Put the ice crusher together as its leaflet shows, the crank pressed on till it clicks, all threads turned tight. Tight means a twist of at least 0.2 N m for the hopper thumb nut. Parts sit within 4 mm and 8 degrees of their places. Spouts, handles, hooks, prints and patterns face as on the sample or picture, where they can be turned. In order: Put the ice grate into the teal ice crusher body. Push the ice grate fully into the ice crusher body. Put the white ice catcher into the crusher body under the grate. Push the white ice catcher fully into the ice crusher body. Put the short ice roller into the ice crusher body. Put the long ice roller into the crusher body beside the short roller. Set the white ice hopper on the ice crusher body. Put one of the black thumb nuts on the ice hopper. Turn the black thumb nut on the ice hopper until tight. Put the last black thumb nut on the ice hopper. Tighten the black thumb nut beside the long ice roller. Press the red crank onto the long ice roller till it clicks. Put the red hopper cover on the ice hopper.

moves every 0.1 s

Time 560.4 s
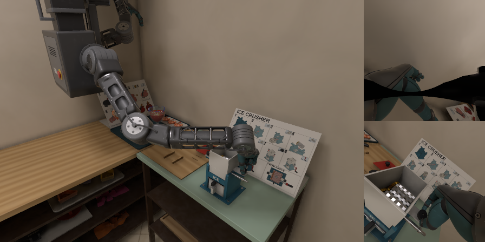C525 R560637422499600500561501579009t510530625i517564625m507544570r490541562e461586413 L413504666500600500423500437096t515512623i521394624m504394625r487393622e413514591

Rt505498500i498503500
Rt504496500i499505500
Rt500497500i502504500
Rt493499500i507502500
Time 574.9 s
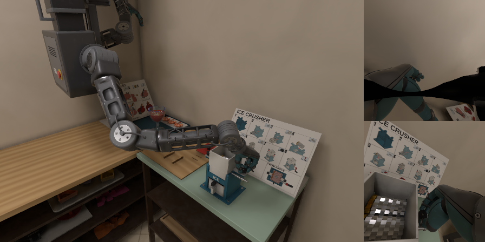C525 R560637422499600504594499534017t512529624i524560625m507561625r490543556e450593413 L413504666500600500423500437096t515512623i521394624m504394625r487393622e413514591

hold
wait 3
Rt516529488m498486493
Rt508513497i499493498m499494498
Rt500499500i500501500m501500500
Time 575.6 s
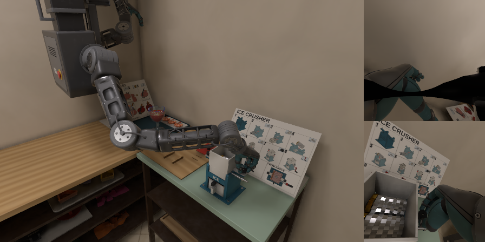C525 R560637422499600504593499536017t512529624i524561625m506561625r490543556e450593413 L413504666500600500423500437096t515512623i521394624m504394625r487393622e413514591

Rt500497500i500503500m501503500
Rt501496500i500505500m501505500
Rt503491500i500511500m500511500r500499503
Rt504492500m499510500r500498506
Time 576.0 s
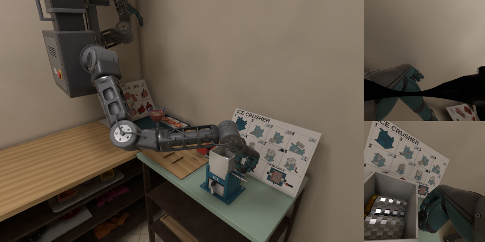C525 R560637422499600504594499535028t512523624i524567625m507567625r490543556e450593413 L413504666500600500423500437096t515512623i521394624m504394625r487393622e413514591

R500500500t502496500i500506500m499506500r500497507
Rt501501500r500498506
Rr500500505
hold
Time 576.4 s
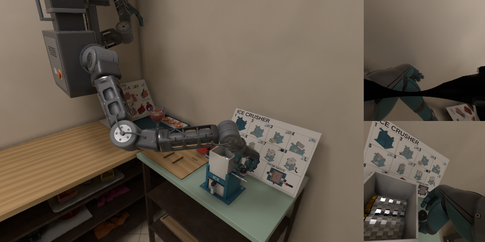C525 R560637422499600504594499535038t515520624i524573625m506573625r490540564e450593413 L413504666500600500423500437096t515512623i521394624m504394625r487393622e413514591

hold
R500496500i500501500
R501490499
R502480498
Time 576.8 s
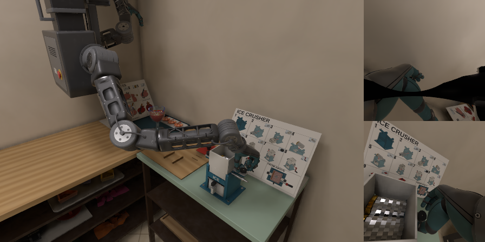C525 R560636422499600504594499535037t515521624i524573625m506573625r490541566e451592412 L413504666500600500423500437096t515512623i521394624m504394625r487393622e413514591

R502473498
R503469497
R504470496
R503477497
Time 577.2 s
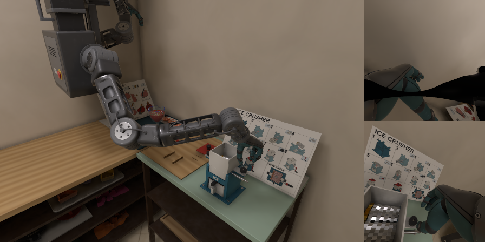C525 R562623421499600504594499535038t515521624i524574625m506573625r490541566e453589410 L413504666500600500423500437096t515512623i521394624m504394625r487393622e413514591

R502486499
R500494500
R500498500
hold
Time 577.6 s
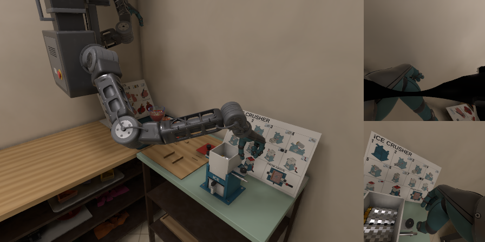C525 R562619420499600504594499535038t515521624i524574625m506573625r490541566e454587409 L413504666500600500423500437096t515512623i521394624m504394625r487393622e413514591

hold
R497497505t500504500i500495500m500495500
R493494512
R487490525500502500500
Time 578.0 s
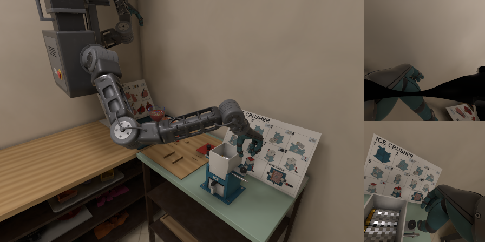C525 R561618424499600504594499535030t515524624i524569625m506569625r490541566e453588409 L413504666500600500423500437096t515512623i521394624m504394625r487393622e413514591

R481487535499503500500t501506499i499497499m500497499
R476486543499503500500t500501500i500499500m499500500
R473488547499503501500t501508499i499496500m500496499r500500499
R472492550500503501500t500497501i500502501m500501501r500499500
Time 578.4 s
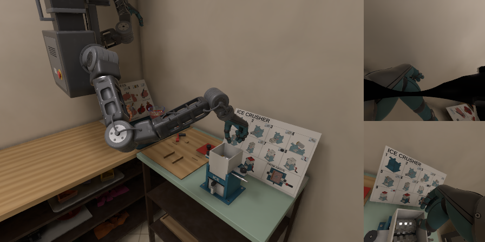C525 R550612442499600502595500530022t516529623i523566625m506566625r490541565e447592410 L413504666500600500423500437096t515512623i521394624m504394625r487393622e413514591

R472496550500503501500t500498500i500501500
R472499550500503500500t499496501r500500501
R473499550499503500500m500501500
R472500550499503501500
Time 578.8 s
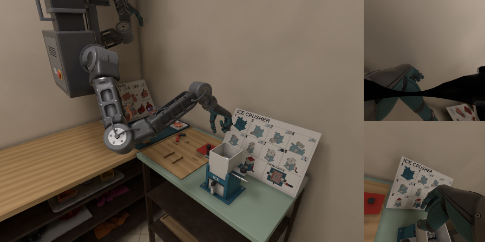C525 R539611463500600501597500525028t515525624i524568625m506568626r490540566e444596413 L413504666500600500423500437096t515512623i521394624m504394625r487393622e413514591

R473499549500503501500
R473500549500503501500
R472501550499503500500
R472504550499503500500
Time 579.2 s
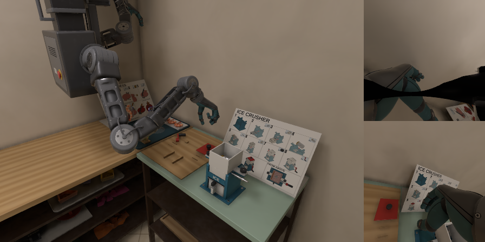C525 R527611484500600500598500521028t515525625i524568625m506568625r490540566e446599418 L413504666500600500423500437096t515512623i521394624m504394625r487393622e413514591

R473509549500503501500
R474515547500503501500
R475520546
R475527544499502501500e502511521
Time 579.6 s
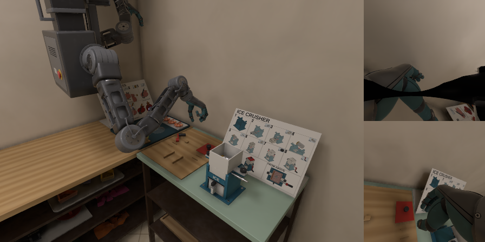C525 R516618503499600500598501517028t515525625i524568625m506568625r490540566e448603426 L413504666500600500423500437096t515512623i521394624m504394625r487393622e413514591

R477531542499503501500
R478533540500503500500
R477534540500502500500
R477535540500502500500
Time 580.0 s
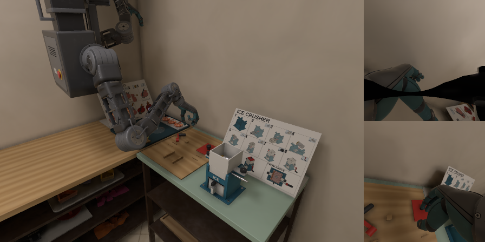C525 R506631520498600499599502513028t515525625i524568625m506568625r490540566e447609437 L413504666500600500423500437096t515512623i521394624m504394625r487393622e413514591

R478535540500502500500
R478535540500503501500
R478534539499503501500
R479532537
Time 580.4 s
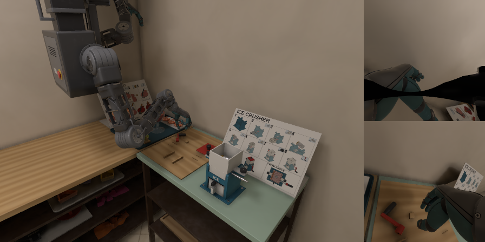C525 R498644535497600498599503510028t515525625i524568625m506568625r490540566e442614450 L413504666500600500423500437096t515512623i521394624m504394625r487393622e413514591

R481529533500502500500e493506525
R486521525
R492513516500501500500
R497506507
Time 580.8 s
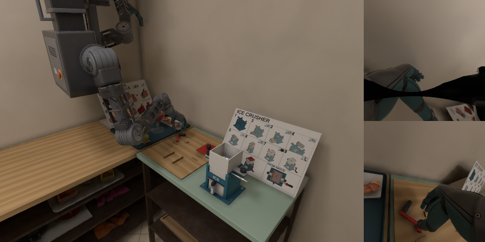C525 R492653547498600497600503508028t515525625i524568625m506568625r490540566e439616459 L413504666500600500423500437096t515512623i521394624m504394625r487393622e413514591

hold
hold
hold
hold
R499507499
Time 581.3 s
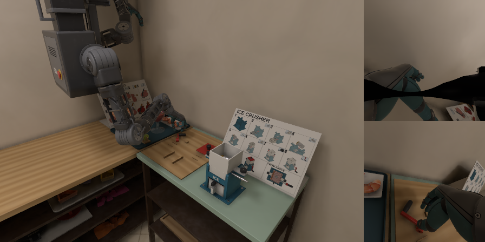C525 R492654547498600498600503508028t515525625i524568625m506568625r490540566e439616459 L413504666500600500423500437096t515512623i521394624m504394625r487393622e413514591

R499515498
R499524498
R500528498500501499500
R500526499
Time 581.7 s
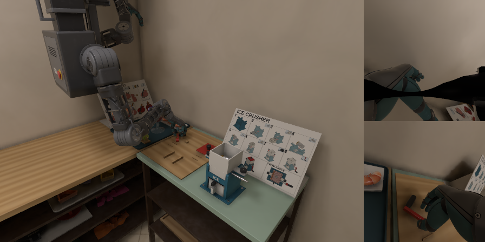C525 R491664546498600498600502507028t515525625i524568625m506568625r490540566e438616458 L413504666500600500423500437096t515512623i521394624m504394625r487393622e413514591

R499519499
R500510499
hold
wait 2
Rt500506500i500496500m500495500
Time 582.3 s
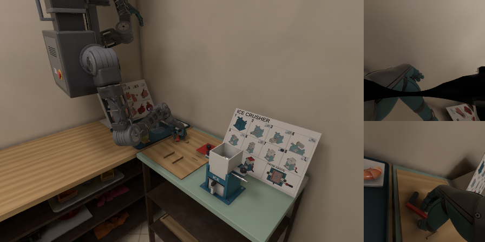C525 R491667546498600498600502507028t515525625i524568625m506568625r490540566e437617458 L413504666500600500423500437096t515512623i521394624m504394625r487393622e413514591

hold
Rt500506500i500496500m500495500
Rt500505500i500496500m500494500
Rt500505500i500496500m500495500
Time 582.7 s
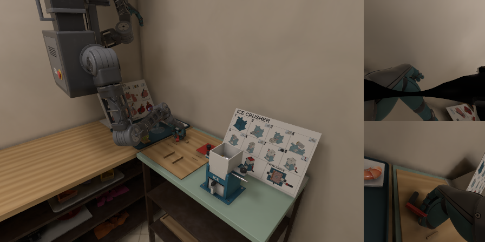C525 R491667546498600498600502507014t515533625i524563625m506561626r490540566e437617458 L413504666500600500423500437096t515512623i521394624m504394625r487393622e413514591

Rt500505500i500496500m500494500
Rt500505500i500496500m500494500
Rt500505500i500496500m500494500
Rt500500499i500495500m500499499
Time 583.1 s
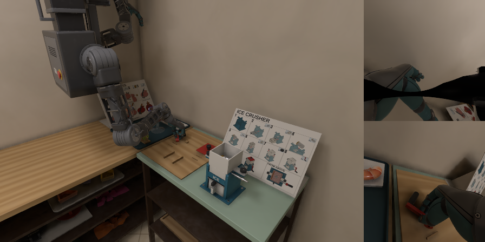C525 R491667546498600498600502507006t515536625i524558625m506556627r490540566e437617458 L413504666500600500423500437096t515512623i521394624m504394625r487393622e413514591

Rt500500499i500495500m500500499
Rt500503499i500498500m500498499
Rt501515496i499497498m499492497r500500498
Rt502525491i498492496m499488495r500500497
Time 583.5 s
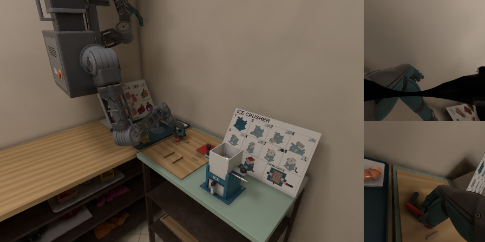C525 R491667546498600498600502507005t515536625i524557625m506556626r490540565e437617458 L413504666500600500423500437096t515512623i521394624m504394625r487393622e413514591

Rt504531486i497488494m499485492
Rt503529487i497487495r500500497
Rm498485492r500500497
hold
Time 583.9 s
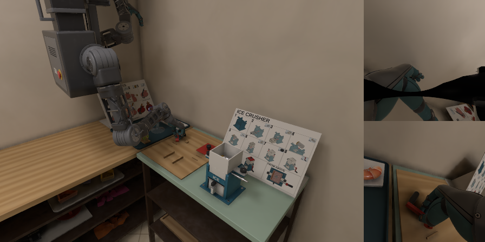C525 R491667546498600498600502507003t515538624i523556625m506555626r490541561e437617458 L413504666500600500423500437096t515512623i521394624m504394625r487393622e413514591

Rr500500497
R500500500
R500497500
R500491500m501485492r500501497
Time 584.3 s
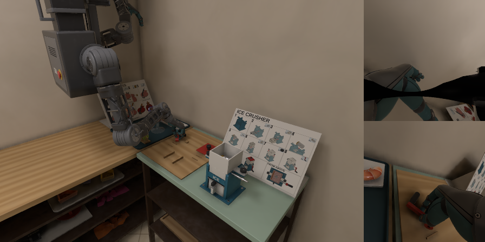C525 R491667546498600498600502507003t514538624i522557625m504555626r490541559e437617458 L413504666500600500423500437096t515512623i521394624m504394625r487393622e413514591

R500479500
R501466500e507498499
R504457494501501500500r500501499
R510455483504502500500
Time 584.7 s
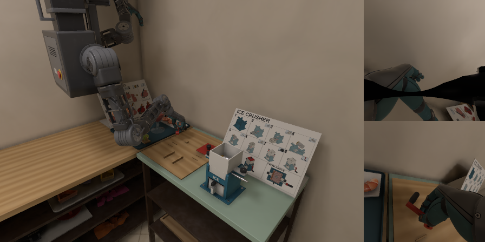C525 R492652544498600499600502506003t516538624i523556625m508555625r490542556e439616457 L413504666500600500423500437096t515512623i521394624m504394625r487393622e413514591

R514459471507504499500
R519464463509506499500
R521468460510507499500
R522469459510507499500e497492465
